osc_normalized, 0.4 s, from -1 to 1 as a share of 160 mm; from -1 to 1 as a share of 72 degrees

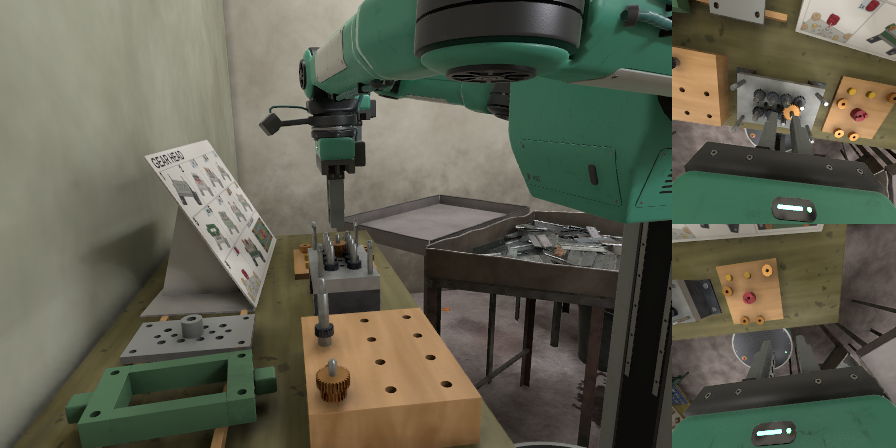R 420 -290 1048, 1 1 -100, 0 -100 -1, 36. L 508 -11 983, 0 0 -100, -6 -100 0, 19. Camera 617 655 1141, -16 -96 -24, -99 17 -4

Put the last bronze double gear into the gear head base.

[0.000, 0.002, 0.001, 0.000, 0.000, 0.000, 0.35, 0.101, 0.541, 0.029, 0.000, 0.000, 0.000, 0.65]
